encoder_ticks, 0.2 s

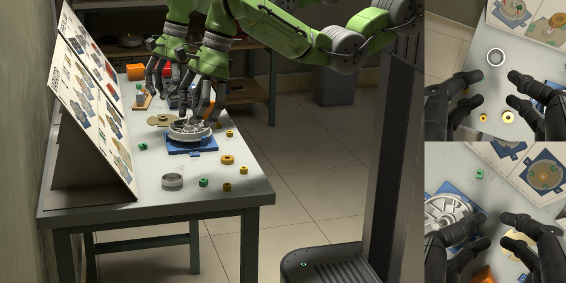R joints -25 13 60 32 145 107 -141, 615 44 115, 26 11 -96, 65 -75 9, 15, tips 18 -18 145, 18 14 144, -18 14 144, -18 -14 144. L joints 12 -5 58 70 131 129 -131, 571 312 150, 32 11 -94, 32 -95 0, 30, tips 18 23 147, 18 -23 147, -18 -23 147, -18 23 147. Torso joints 759. Base. Camera 743 1464 605, -16 -90 -40, -98 18 -1
1769,2197,2728,2409,3701,3268,439,15,18,-18,145,18,14,144,-18,14,144,-18,-14,144,2183,1989,2704,2849,3541,3519,562,30,18,23,147,18,-23,147,-18,-23,147,-18,23,147,759,0,0,2048

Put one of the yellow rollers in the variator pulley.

1805,2121,2771,2453,3636,3263,510,27,18,-22,147,18,22,147,-18,22,147,-18,-22,147,2184,1987,2698,2852,3545,3511,567,30,18,23,146,18,-23,147,-18,-23,147,-18,23,147,763,0,0,2048
